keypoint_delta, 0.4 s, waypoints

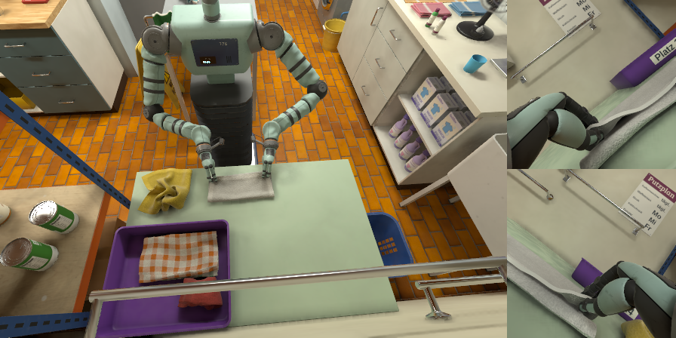R -153 845 441, 25 75 -61, 6 -64 -77, 0, tips 11 32 106, 19 43 106, 2 41 106. L 55 847 463, -15 76 -63, -6 63 77, 0, tips 13 -34 104, 17 -43 105, 3 -42 103. Base. Camera 1716, 1 86 50, 100 -1 0

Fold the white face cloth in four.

R499499505t505533483i496478488m502489493 L501499505499503503500497496t503474487i499518491m501505497 B500500500
